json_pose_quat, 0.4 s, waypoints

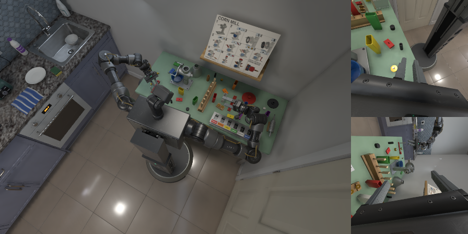R 405 -342 294, 19 95 -24, -14 27 95, 110. L 396 229 157, -34 -64 -69, -81 57 -13, 18. Base. Camera -279 -308 1489, 33 19 -92, 40 -91 -5
{"right": {"position": [0.405, -0.342, 0.294], "rotation": [0.119, 0.000, 0.787, 0.605], "gripper": 0.110}, "left": {"position": [0.396, 0.229, 0.157], "rotation": [0.318, 0.402, -0.827, 0.231], "gripper": 0.018}, "base": [0.000, 0.000, 0.000]}

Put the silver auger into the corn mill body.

{"right": {"position": [0.403, -0.344, 0.295]}, "left": {"position": [0.394, 0.227, 0.158], "rotation": [0.316, 0.402, -0.827, 0.232]}, "base": [-0.059, 0.004, -0.145]}
